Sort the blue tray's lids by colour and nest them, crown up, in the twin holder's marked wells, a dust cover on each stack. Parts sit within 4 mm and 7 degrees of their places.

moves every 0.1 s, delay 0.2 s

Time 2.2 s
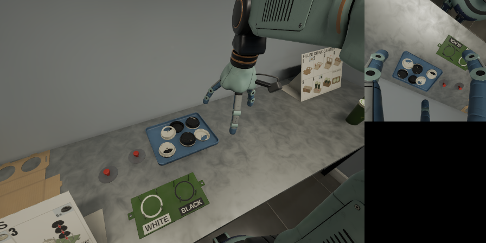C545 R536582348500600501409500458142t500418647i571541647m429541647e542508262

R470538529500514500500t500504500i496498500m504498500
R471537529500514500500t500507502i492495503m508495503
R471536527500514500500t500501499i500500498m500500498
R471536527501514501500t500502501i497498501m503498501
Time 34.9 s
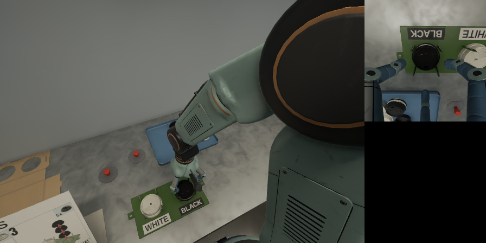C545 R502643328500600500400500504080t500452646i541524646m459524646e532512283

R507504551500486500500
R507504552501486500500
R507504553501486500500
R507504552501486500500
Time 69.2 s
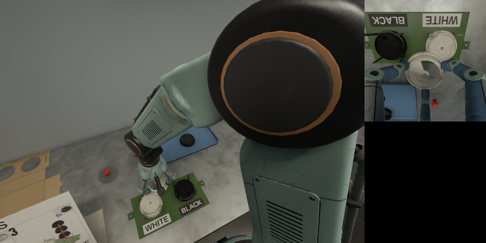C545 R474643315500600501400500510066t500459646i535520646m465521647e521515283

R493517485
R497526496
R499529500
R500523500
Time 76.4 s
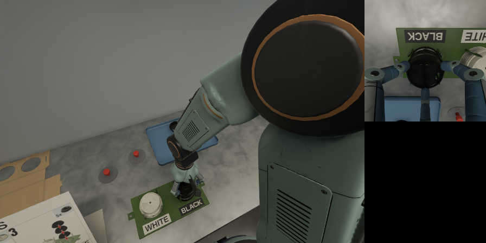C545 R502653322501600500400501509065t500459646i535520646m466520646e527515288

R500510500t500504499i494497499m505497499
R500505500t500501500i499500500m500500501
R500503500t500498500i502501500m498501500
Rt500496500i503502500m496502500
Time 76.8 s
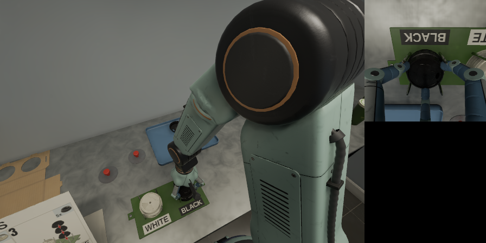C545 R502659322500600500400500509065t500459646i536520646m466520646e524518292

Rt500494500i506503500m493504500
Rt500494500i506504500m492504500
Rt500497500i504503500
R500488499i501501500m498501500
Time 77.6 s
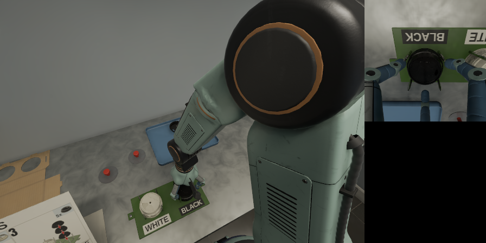C545 R502651322500600500400500510081t500452646i542524646m458524646e530513284

R499492541499507500500t500505500i494497500m505497500
R499501551500508500500t500505500i497498500
R499504554500509500500t500503500i496498500
R500504554501509500500t500504500i496498500m503498500
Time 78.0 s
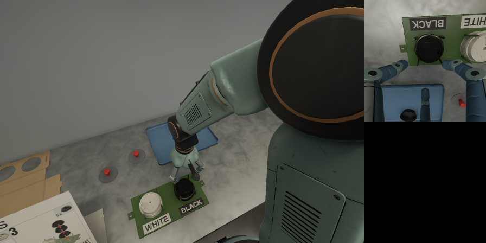C545 R502643336500600499402500517069t500457646i537521646m463521646e530515289

R500504554501509500500t500502500i497499500
R499504554501509499500t500506499i493496499m507496499
R499505555501509499500t500505500i496497500m504498500
R499505555501508500500i496498500m504498500
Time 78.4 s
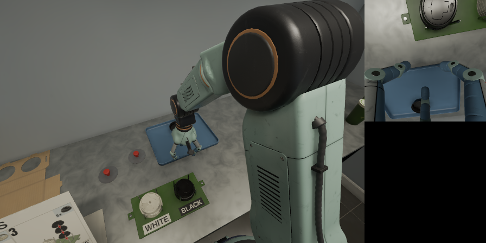C545 R502644359500600499405500530060t500461646i533519646m467519646e526523304

R499505554501508500500t500504501i497498501m503498501
R499504554501509500500t500504500i496498500m504498500
R499504555501509500500t500505500i496498500m504498500
R499506556501509500500t500505500i496497500m504498500
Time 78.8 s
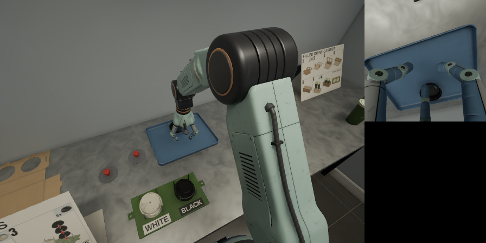C545 R501646383500600499409501542049t500467647i527516647m472516647e524535319

R499509558501509500500t500505500i496497500m504498500
R500513549501508500500t500505500i496497500m504498500
R500518533502506500500t500505500i495498500m504497500
R499515517t500505500i496498500m504497500
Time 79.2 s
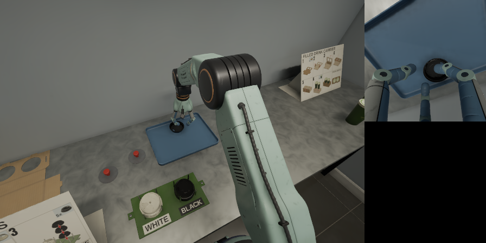C545 R501649408500600499416501554037t500473647i523513647m477514647e523554334

R499507506t500501499i498499499m502499499
Rt500505498i493496497m507496497
Rt500502499i498499499m502499499
Rt500504499i495497498m505497498
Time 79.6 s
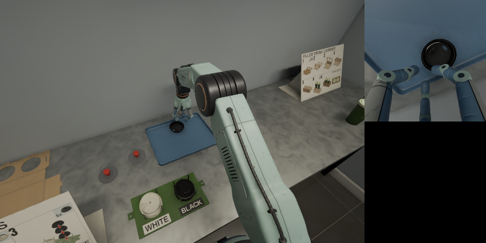C545 R501654414500600500418500558028t500478646i518511646m481511646e523559337

R501505500t500506498i493496497m507496497
R502515499t500504499i494497498m506497498
R502522498t500496502i505503503m496503503
R501522498
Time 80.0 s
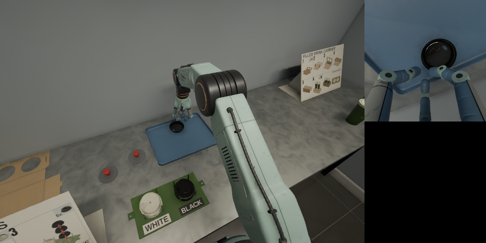C545 R501657414500600500418500557011t500485644i511506643m488507643e523560337

R500518499
R500512500
R500506500
R500502500m499500500
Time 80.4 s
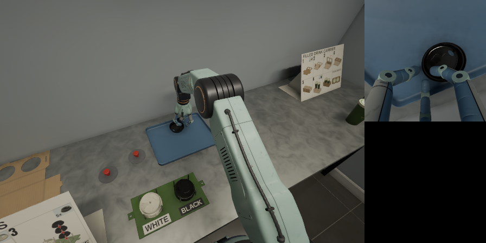C545 R502664414500600500418500557025t500479646i517510647m483510647e522563339

hold
Rt500505500i497498500m504497500
hold
Rt500505500i497498500m504498500
Rt500501500i497498501m505497500
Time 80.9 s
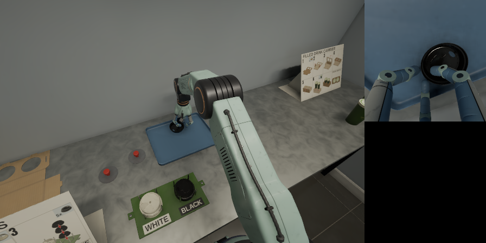C545 R501665414500600500418500557021t500482647i516509646m484509647e522563339

Rt500499500i497498501m501500500
Ri497498501
Ri496498500
Ri496498500
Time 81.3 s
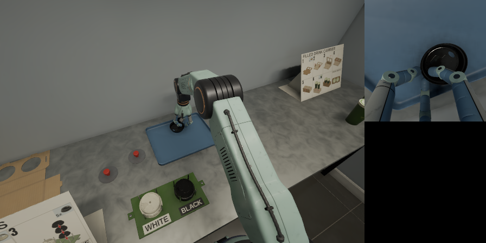C545 R501664414500600501418500557016t500482647i512507647m485508647e522563339

Ri496498500
Ri496498501
hold
Rt500501499i498499500m502499499
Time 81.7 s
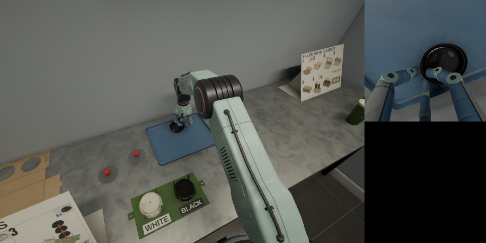C545 R501665414500600501418500557013t500482647i508504646m485508647e522563339

Rt500504498i497498497m506497497
Rt500506498i495497496m509496496
hold
Rm507497497
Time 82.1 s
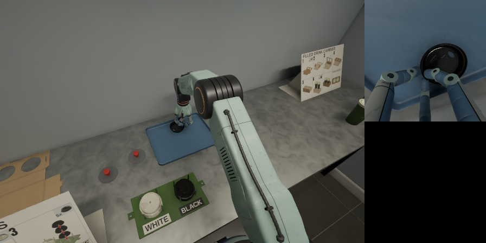C545 R502665414500600500418500557009t500484646i505503645m487507646e522563339

Ri495497497
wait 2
R500492499m506499497
R501485498500500499500
R502483493504499492500m506499498
R504486487509498484500m504499498
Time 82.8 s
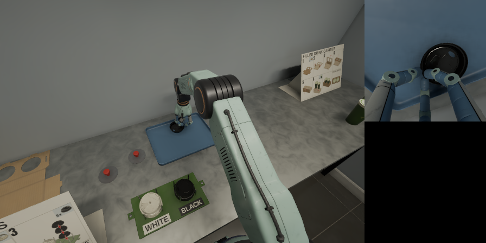C545 R502663413500600500418500557007t500485646i505503645m488506646e522561338

R505487483512497480500i494497497
R506487481513497478500
R507488480514497476500
R507489480514496476500
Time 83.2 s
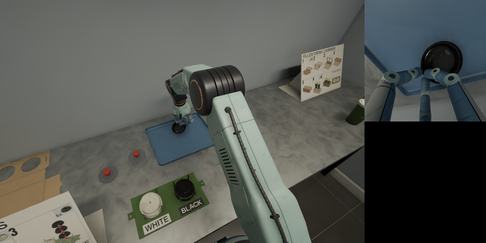C545 R505656407527595516418514556007t500485646i505503645m489506645e516550329

R506489480514496476500
R506488480514496476500
R506490481514497476500
R505493482515497475500
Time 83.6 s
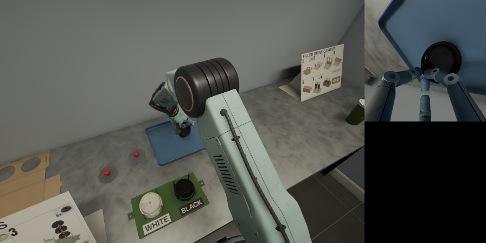C545 R508651400552578534422528555006t500485646i505503646m489506645e508545321

R500498486514496476500i494497496m504500499
R496502489514496477500
R491506489513497479500
R486508489511498482500t501503498
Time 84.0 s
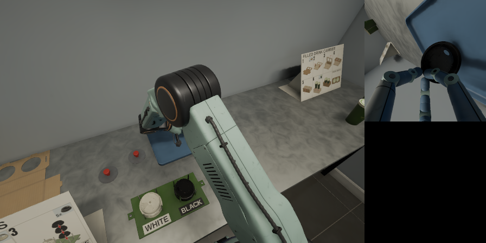C545 R510648393572547551431543559007t500485646i505503645m488507646e498552320

R483505487506499489500t501503498
R480503484t501503499
R479504484t501502499i494497497m505499498
R479506485t501502499
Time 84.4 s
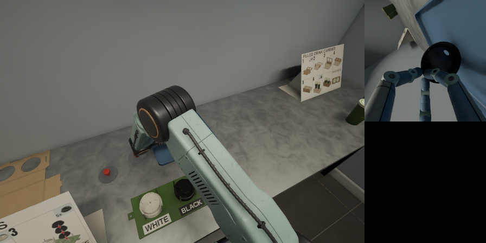C545 R503649387578524557439549562006t500486645i505503645m488507646e489562319

R480510485t501502499m505500498
R481512486i495498497m504500499
R487508490t500501500i498499499m501500500
R493503495t500499500i500500499m499501500
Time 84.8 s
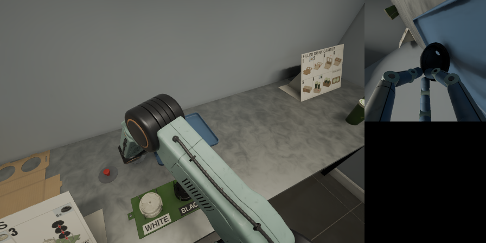C545 R495653381578524557439549563007t500486645i507504646m488506646e483566315

R495499496t500496500i501501499m497502500
R492498494t500494500i503502499m495503500
R486495490t500491500i512507499m492505500
R484494488t500495501i511506500m495503501
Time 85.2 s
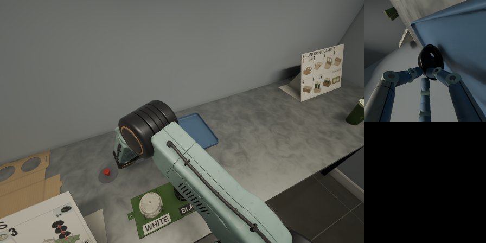C545 R491654378578524557439549563012t500483645i509505646m487508646e481567314

R489496492m497502501
hold
hold
hold
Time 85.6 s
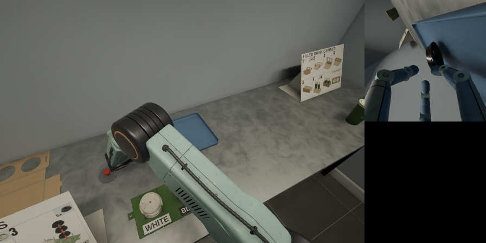C545 R486652375578524557439549562029t500477646i519511646m481511647e479566311

R503500502493498508500t500497500i503501500m497502500
R506499503485496515500t500494500i506503500m494503500
R508498503482495518500t500493500i506504500m493504500
R507499503482495518500t500495500i505503500
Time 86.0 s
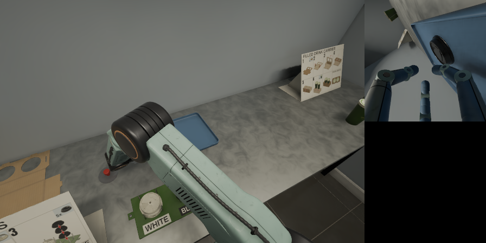C545 R487652375575534557434548558033t500475646i521512646m479512647e484558311

R507499504481495518500t500494500i506504500m494503500
R507499504481495517500t500494500i505503500m495503500
R507499504482495518500t500493500i506504500m494504500
R507499504482496518500t500494500i505503500m495503500
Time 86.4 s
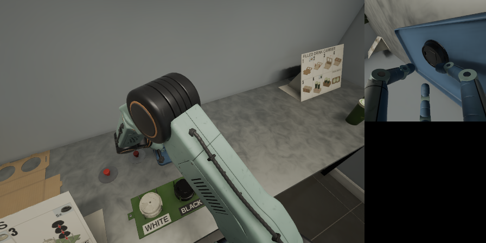C545 R490653377554570546416541537051t500466646i529517646m471517647e497543310

R508499504481496518500t500493500i506503500m494503500
R508500505481495518500i505503500m495503500
R508501505482495518500t500494500i506503500m494504500
R507501505482495518500t500495500i505503500m495503500
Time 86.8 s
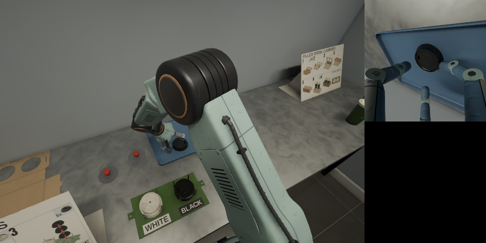C545 R492653378533590530407527523065t500459646i535520646m465520647e510535311

R507500505482495518500t500493500i506504500m494504500
R507500505483495517500
R504501503489497511500
hold
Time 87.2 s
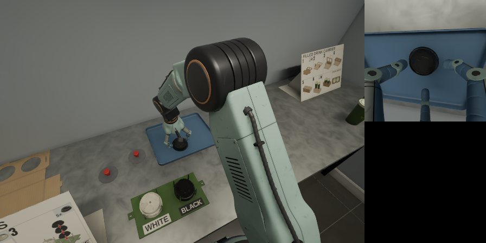C545 R494653380507600507401506512079t500452646i541524646m459524647e519535317

Rm499500500
hold
hold
R500500500
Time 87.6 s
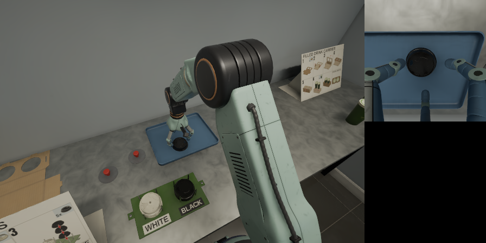C545 R495654380500600500400500510083t500450646i543525646m457525647e521536318

R502505501t500501500
R506514504
R507520505t500503500i497498500m503498500
R504522503t500506500i492495500m508495499
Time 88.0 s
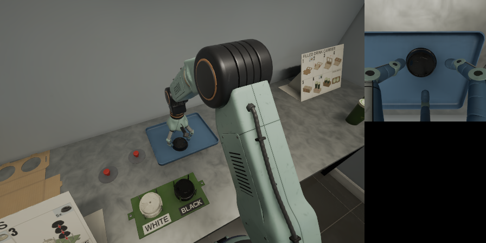C545 R495655380500600500400500510083t500450646i543525646m457525647e521537320

R501519500t500510500i491495500m509495500
R500512499t500503500i497498500m503498500
R500505500t500507499i493496499m507496499
R500503500t500502500i498498500m503499500
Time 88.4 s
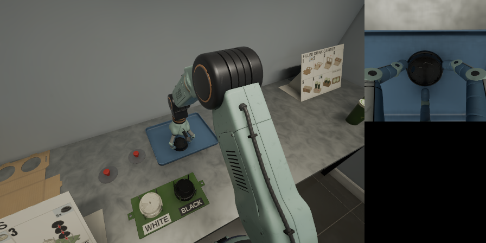C545 R497664381500600500400500510067t500458646i536521646m464521646e520541323

R500502500t500506499i493496499m507496499
Rt500509499i489493498m511494498
Ri488493497m512493497
R500501500t500509498
R500500500
R500491500
R500474499
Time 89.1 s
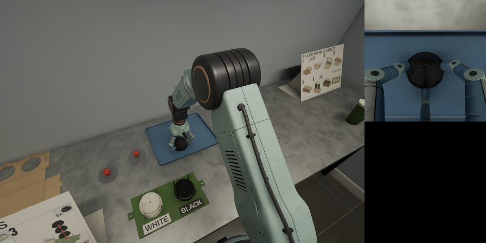C545 R497664381500600500400500510065t500459646i535520646m465520646e520541323

R501466490
R503471473
R504480459
R504486450
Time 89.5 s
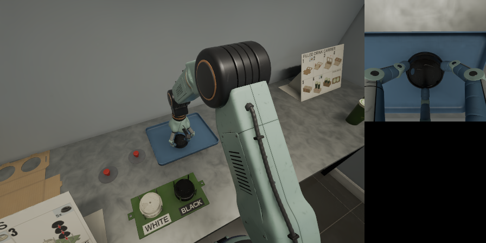C545 R497654378500600501400500510065t500459646i535520646m465520646e522533315

R504489446
R505490445
R505490446
R505490445
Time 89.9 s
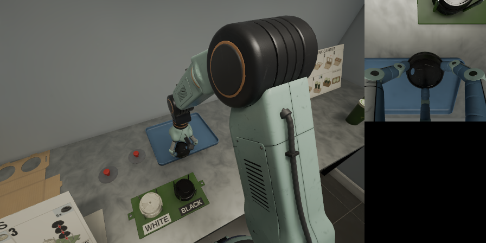C545 R499648356500600501400500510065t500459646i535520646m465520646e526521300

R505491446
R505492447
R504499456
R502510473
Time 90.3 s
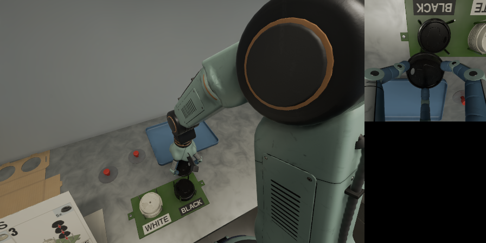C545 R501643329500600501400500510065t500459646i535520646m465520646e532513283

R500521488
R500529496
R500527499
R500520500
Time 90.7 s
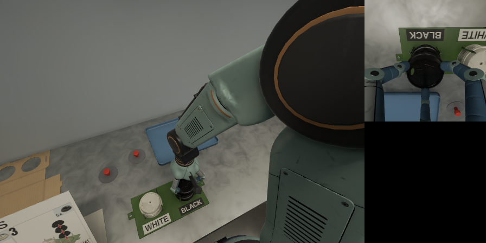C545 R502649322500600500400500510065t500459646i535520646m465520646e529514286

R500511500t500504499i494497499m505497499
R500506500t500499500i499500500m501500500
Rt500498500i502501500m498501500
R500502500t500496500i504502500m496502500
